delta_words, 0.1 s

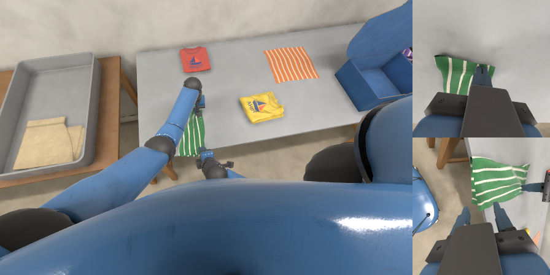R -18 747 237, -23 79 56, -12 -60 79, 55. L -52 779 497, 2 100 8, 100 -3 6, 2. Base. Camera 1594, 0 92 40, 100 0 0

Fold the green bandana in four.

R away 1 L left 3 down 2 away 4 tipaway 0 open 2 B500500500
